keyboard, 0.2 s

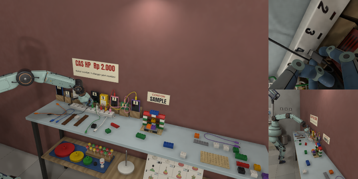R -365 779 1449, 15 89 44, 30 -46 83, 27, tips 0 28 102, 19 11 147, -13 7 145. Base. Camera 829, 1 39 92, 100 -4 0

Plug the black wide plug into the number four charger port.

> x18 index -4 -2 -1 middle 5 -3 -3
